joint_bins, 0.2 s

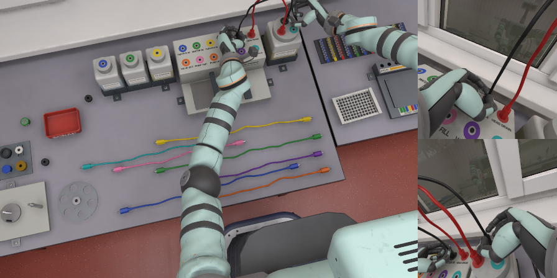R joints 87 41 -111 53 54 22 116, 719 -124 896, 15 88 -44, 98 -18 -3, 5, tips 14 27 90, 15 52 92, 5 36 62. L joints 57 5 -29 47 -12 -31 136, 732 1 840, 56 -70 -44, -77 -63 2, 0, tips 16 -32 89, 16 -45 91, 6 -38 52. Torso joints 225. Base. Camera 190 215 1801, 25 -6 -97, -22 -98 0

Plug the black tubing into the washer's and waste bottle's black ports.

128 127 128 128 128 127 128 15 128 128 128 128 128 128 128 128 128 128 128 128 128 128 128 128 0 128 128 128 128 128 128 128 128 128 128 128 128 128
